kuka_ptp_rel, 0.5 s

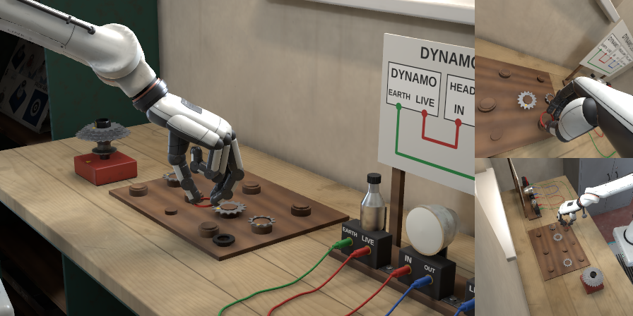R joints 11 -14 130 -27 32 21, 532 -105 85, 3 0 -100, 90 -43 3, 15, tips 22 48 176, 33 84 178, 9 85 178, -14 58 81, -31 59 74. Torso joints 361. Camera 16 -1311 581, 41 86 -31, 90 -43 -1

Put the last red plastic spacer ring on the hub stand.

PTP_REL {A1 -18.08, A2 -11.51, A3 4.37, A4 -21.48, A5 8.01, A6 27.49}
GRIP(0.5)
SET_thumb({thumb_x 0.2, thumb_y 4.3, thumb_z -1.4})
SET_index({index_x -0.2, index_y -2.7, index_z -0.7})
SET_middle({middle_x 0.2, middle_y -1.3, middle_z -0.5})
SET_ring({ring_x -0.3, ring_y 3.0, ring_z -2.0})
